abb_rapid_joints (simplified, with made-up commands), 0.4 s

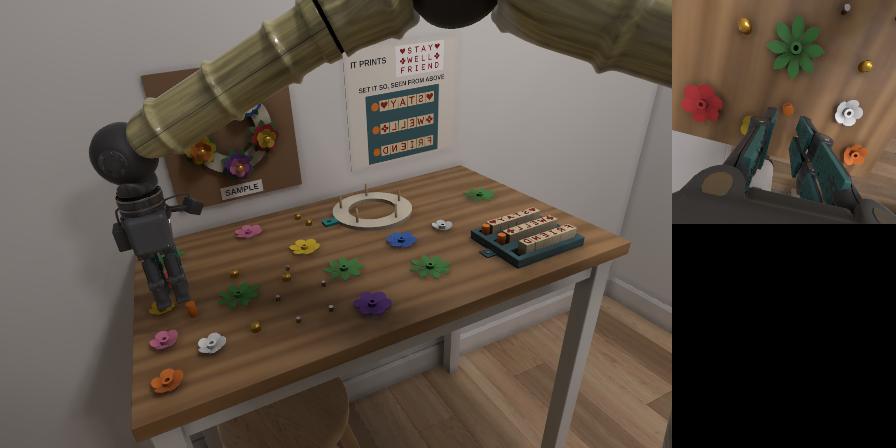R joints 114 -19 49 61 -42 -65 -21, 763 350 844, 0 0 -100, -99 16 0, 27. Torso joints 529. Base. Camera 123 391 1235, 77 -44 -46, -53 -84 -9
MoveAbsJ [114.2,-19.2,49.4,61.0,-41.8,-65.4,-20.6], v10, fine, tool0;
g_MoveTo 27.0;
Set_torso [529.0];
Set_base [0.0,0.0,0.0];

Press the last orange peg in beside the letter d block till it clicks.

MoveAbsJ [113.9,-19.1,49.0,61.5,-42.0,-64.6,-20.4], v10, fine, tool0;
Set_base [0.1,0.0,0.0];
